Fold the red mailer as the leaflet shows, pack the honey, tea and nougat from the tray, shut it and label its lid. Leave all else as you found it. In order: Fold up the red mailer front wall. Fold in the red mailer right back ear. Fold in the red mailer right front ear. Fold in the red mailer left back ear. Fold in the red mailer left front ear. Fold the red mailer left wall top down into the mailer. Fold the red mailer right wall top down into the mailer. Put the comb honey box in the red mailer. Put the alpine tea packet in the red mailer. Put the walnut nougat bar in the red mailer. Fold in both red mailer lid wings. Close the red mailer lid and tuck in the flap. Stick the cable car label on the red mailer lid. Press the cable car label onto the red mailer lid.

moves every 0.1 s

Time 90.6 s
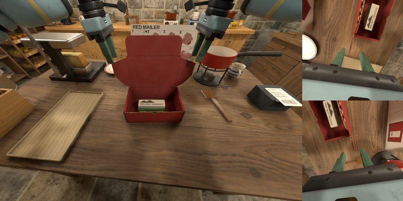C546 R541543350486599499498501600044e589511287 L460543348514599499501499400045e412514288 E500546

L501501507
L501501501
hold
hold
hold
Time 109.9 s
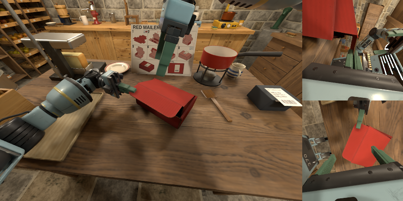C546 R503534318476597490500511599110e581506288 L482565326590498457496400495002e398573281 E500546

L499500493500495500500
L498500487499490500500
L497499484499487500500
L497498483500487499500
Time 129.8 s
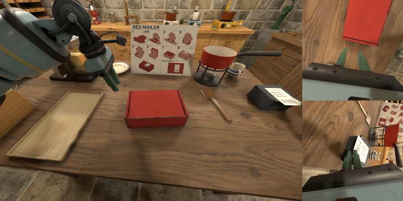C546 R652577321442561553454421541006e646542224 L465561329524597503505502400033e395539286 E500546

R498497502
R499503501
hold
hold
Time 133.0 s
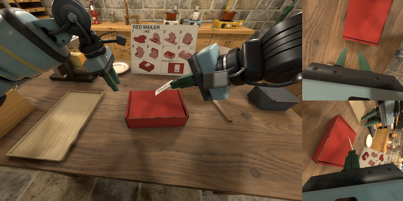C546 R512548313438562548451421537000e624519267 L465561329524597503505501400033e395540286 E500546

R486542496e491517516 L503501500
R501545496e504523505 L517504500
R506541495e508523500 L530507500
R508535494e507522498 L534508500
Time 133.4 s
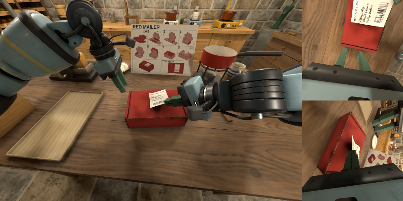C546 R511564312437562548451421537000e622526271 L471563329524597502505501400033e399540288 E500546

R508529494500499500500e507520496 L531508501
R505517496e506510496 L519505500
hold
hold
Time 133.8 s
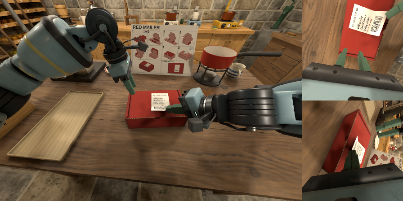C546 R513572310437561548451421536000e624532270 L480566329524597502505501400033e406541291 E500546

R500502500
R500503500 L503501501
R501506501499498500500 L517505501
R503508503498496500500 L532510500
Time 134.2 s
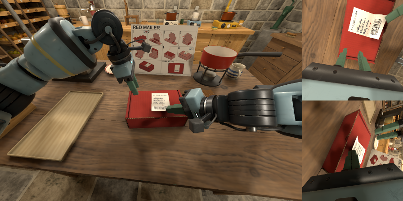C545 R513573310436560548451420535000e625533270 L483566329524597503505502400033e408541292 E500546

R503508503498497499500 L543514500
R502507503 L546515501
L539515500
L528515500
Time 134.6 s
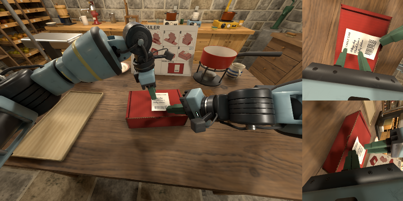C545 R514573311434560546451420533000e626533269 L501573329524597502505501400033e422543296 E500546

L515516501
R501506502498500498512 L505516501
R501504502 L500510501
R502501501 L500508500
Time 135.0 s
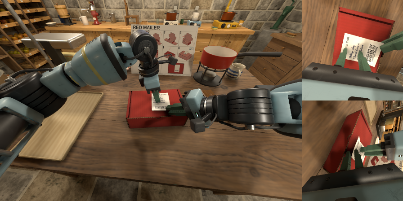C545 R514574311435561545450421534012e626533269 L505577330524597503505502400033e425545296 E500546

R509492497
R518488494498500499504
R527486496496500496500
R532487500494500492505
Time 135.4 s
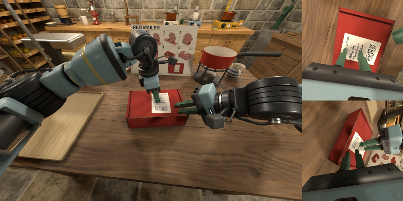C545 R523569309438566543446425537021e630530263 L505577330524597504505503400033e425545296 E500546

R536487502492500489500
R539487503491500487505e507486483 L500506500
R540487504490500487500e504487487 L500501500
R539487504490500487504 L500495497
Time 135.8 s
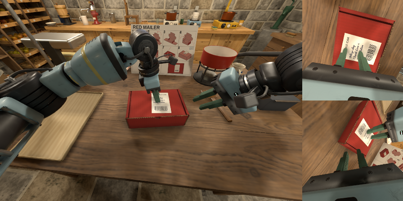C546 R538564310450579535435439545026e634525255 L505577329524597503505502400033e425544296 E500546

R536487503491500488500e501496496 L501495479
R531488501493500489500 L501498463
R518493500495500493500 L500507472
R506498501 L500511490
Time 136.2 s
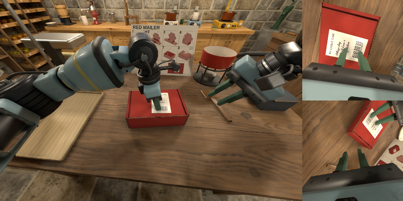C545 R551559311462589525427454551030e635523253 L505577319524597503505502400033e422545296 E500546

L500503499
L503495500
L520494501
L536498501
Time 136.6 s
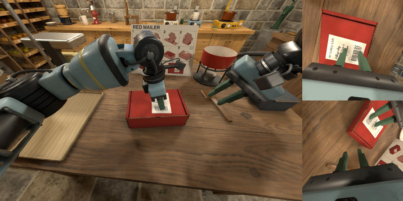C546 R551559311463589525427455551030e635523253 L509576319524597502505501400033e426545296 E500546

L528507500
L510511500
L499502501
L499495504
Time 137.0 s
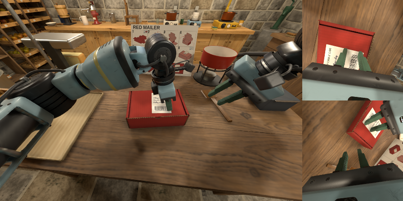C546 R551559311463589525427455551030e635523253 L516577319524597503505501400033e432545297 E500546

L499494522
L499497537
L498506528
L499513510
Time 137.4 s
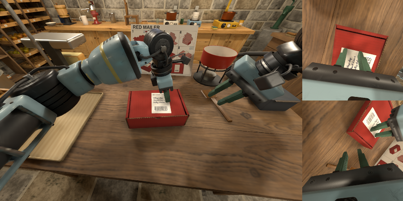C546 R551559311463589525427455551030e634523253 L515577330524597502505501400033e435543297 E500546

L500510501
hold
hold
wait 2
R501501502
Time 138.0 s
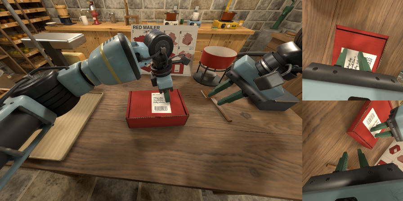C545 R551559311463589525427455551030e634523254 L516577330524597504505503400033e435544297 E500546

hold
hold
hold
L500500501
L498491501
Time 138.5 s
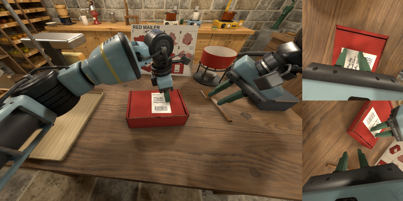C546 R551560311463589525427455551030e634523253 L515576330524597503505502400033e435543297 E500546

L491480501
L481474500500500499503
L468476497
L457481493499500500504
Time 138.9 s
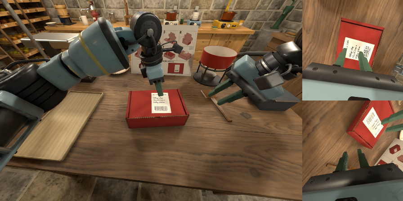C546 R551559311462589525427455551030e634523253 L505566329525597503505502400041e428539297 E500546

L452484490
L450488487500500501503
L449490486
L448490486499500500504
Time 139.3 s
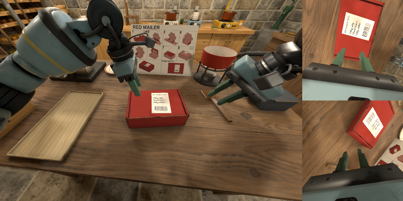C546 R551559311462589525427455551030e634523253 L483561323524597503505502400048e409539292 E500546

L448490487
L450490487e458497479
L458492488e465493480
L468494491e471489481
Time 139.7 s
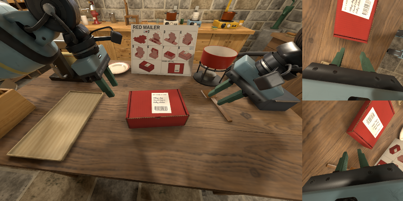C546 R551559311462589525427455551030e635523253 L464557317525597502505501400047e391538284 E500546

L482497495e485490489
L494499499500500501503
hold
hold
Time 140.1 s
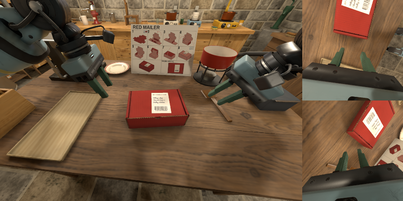C546 R551560311462589525427455551030e634523253 L461556317524597503505501400050e387535280 E500546

L500500500
hold
hold
hold
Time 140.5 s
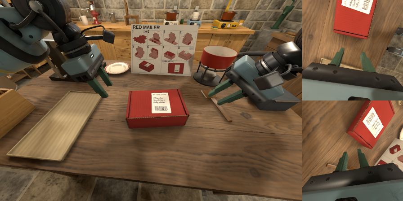C546 R551559311463589525427455551030e634523253 L461556317524597503505501400050e387535280 E500546

hold
hold
hold
hold
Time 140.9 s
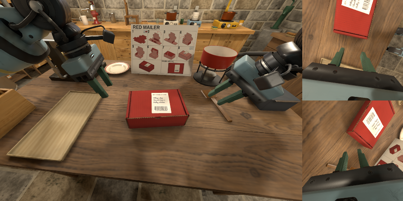C546 R551559311463589525427455551030e634523253 L461556317524597503505501400050e387535281 E500546

done
